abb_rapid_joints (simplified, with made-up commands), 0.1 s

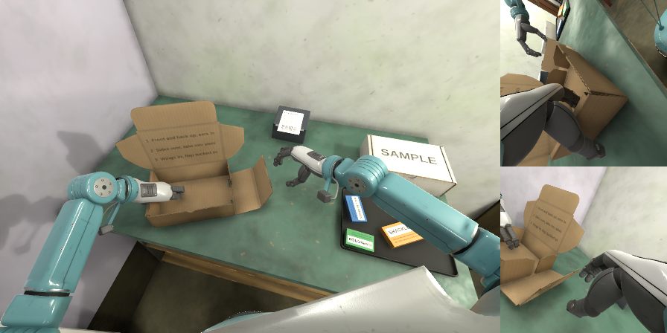R joints 3 44 -20 112 42 -32 20, 455 -211 99, 25 40 -88, 92 20 35, 50, tips 15 14 124, 22 80 126, 4 79 125. L joints 24 15 -21 84 45 -68 -84, 511 145 24, 44 10 -89, 0 99 11, 80, tips 15 1 124, 20 -93 125, 4 -94 126. Torso joints 405. Base. Head -15 52. Camera 110 -19 615, 60 -16 -79, -26 -97 0
T_ROB_R: MoveAbsJ [2.6,44.4,-20.3,112.2,41.6,-31.6,19.9], v10, fine, tool0;
T_ROB_R: g_MoveTo 50.2;
T_ROB_R: Set_thumb [15.3,14.4,124.4];
T_ROB_R: Set_index [21.6,79.9,125.8];
T_ROB_R: Set_middle [4.3,79.5,125.1];
T_ROB_L: MoveAbsJ [24.2,15.0,-20.9,84.3,45.0,-67.9,-84.3], v10, fine, tool0;
T_ROB_L: g_MoveTo 80.0;
T_ROB_L: Set_thumb [14.7,1.2,124.2];
T_ROB_L: Set_index [20.2,-93.5,125.3];
T_ROB_L: Set_middle [4.2,-94.1,125.5];
Set_torso [405.5];
Set_base [0.0,0.0,0.0];
Set_head [-14.9,51.9];

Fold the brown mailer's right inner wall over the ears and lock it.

T_ROB_R: MoveAbsJ [-0.2,39.3,-16.4,111.0,38.7,-32.5,25.5], v300, fine, tool0;
T_ROB_R: g_MoveTo 50.7;
T_ROB_R: Set_thumb [15.4,13.9,124.4];
T_ROB_R: Set_index [21.6,79.6,125.8];
T_ROB_R: Set_middle [4.2,79.9,125.1];
T_ROB_L: MoveAbsJ [24.0,14.8,-21.3,83.5,44.0,-67.1,-84.4], v50, fine, tool0;
T_ROB_L: g_MoveTo 79.3;
T_ROB_L: Set_thumb [15.2,-0.5,124.6];
T_ROB_L: Set_index [21.3,-94.0,125.4];
T_ROB_L: Set_middle [4.2,-93.5,125.5];
Set_base [0.0,0.1,0.0];
